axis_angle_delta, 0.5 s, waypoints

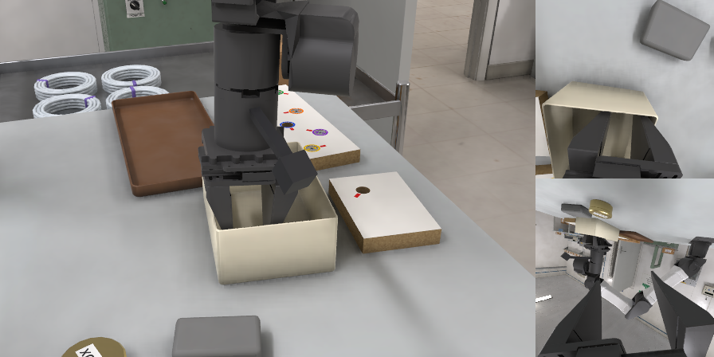R 193 -91 125, 48 84 -26, -85 37 -37, 75. L 440 83 27, -6 -8 -100, -100 -1 6, 30. Camera 387 -382 363, 13 86 -49, 99 -16 -1

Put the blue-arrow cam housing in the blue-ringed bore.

right position: 0.0 0.0 0.0; rotation: -0.16 0.22 -0.96 0.1
left position: 1.3 0.0 0.2; rotation: 0.03 -1.00 0.03 6.9; gripper: 3.0
